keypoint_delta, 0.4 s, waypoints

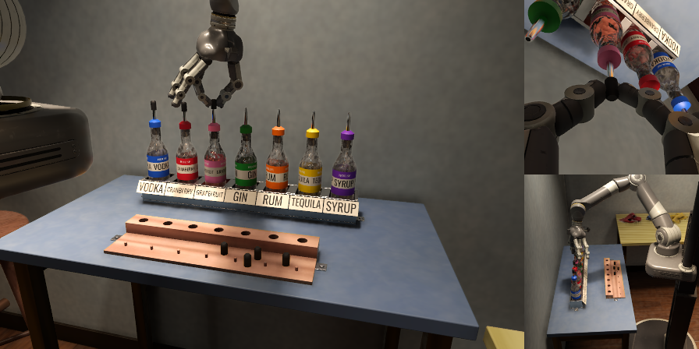R -123 112 960, -16 97 19, -92 -8 -38, 8, tips 0 -17 175, 30 101 173, 0 15 178, -30 101 173. Camera 406, 0 31 95, 100 -1 0

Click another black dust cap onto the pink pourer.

R499524500492499498508501504t500514494i500494503m500477490r500494503
